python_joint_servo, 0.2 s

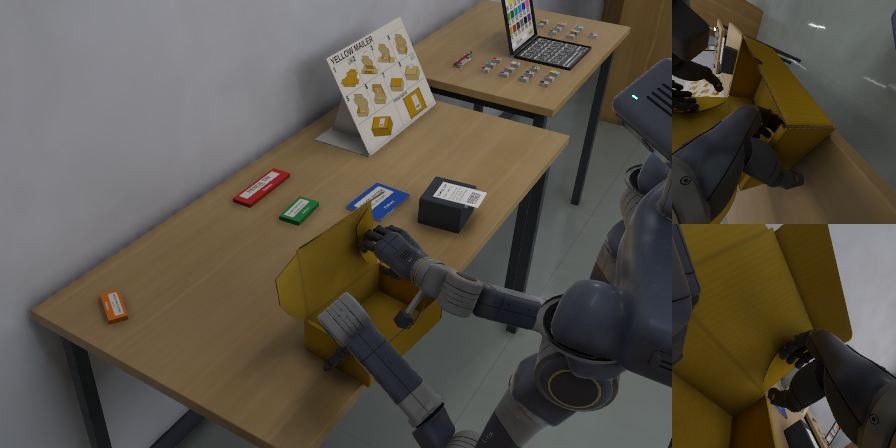R joints -25 17 -18 99 -67 -71 38, 548 -80 131, 60 -48 -64, 74 4 67, 48, tips 15 16 124, 21 78 125, 4 78 125, -12 78 121, -27 80 109. L joints 11 28 -17 91 41 -92 -89, 519 94 22, 45 2 -89, 12 99 8, 79, tips 15 -3 125, 19 -100 125, 4 -94 125, -13 -91 121, -28 -93 108. Torso joints 501. Base. Camera -26 977 1040, 44 -70 -57, -84 -54 1
right.servo_j([-0.433, 0.302, -0.313, 1.721, -1.176, -1.233, 0.670])
right.gripper.move(0.048)
right.move_thumb(0.015, 0.016, 0.124)
right.move_index(0.021, 0.078, 0.125)
right.move_middle(0.004, 0.078, 0.125)
right.move_ring(-0.012, 0.078, 0.121)
right.move_little(-0.027, 0.080, 0.109)
left.servo_j([0.196, 0.485, -0.305, 1.596, 0.714, -1.601, -1.561])
left.gripper.move(0.079)
left.move_thumb(0.015, -0.003, 0.125)
left.move_index(0.019, -0.100, 0.125)
left.move_middle(0.004, -0.094, 0.125)
left.move_ring(-0.013, -0.091, 0.121)
left.move_little(-0.028, -0.093, 0.108)
torso.move(0.501)
base.move(0.000, 0.000, 0.000)

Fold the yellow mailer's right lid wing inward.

right.servo_j([-0.380, 0.212, -0.290, 1.854, -1.037, -1.105, 0.599])
right.move_index(0.021, 0.080, 0.125)
right.move_middle(0.005, 0.078, 0.125)
left.servo_j([0.193, 0.477, -0.314, 1.592, 0.688, -1.590, -1.562])
left.gripper.move(0.075)
left.move_thumb(0.015, -0.004, 0.126)
left.move_index(0.021, -0.094, 0.126)
left.move_ring(-0.013, -0.092, 0.121)
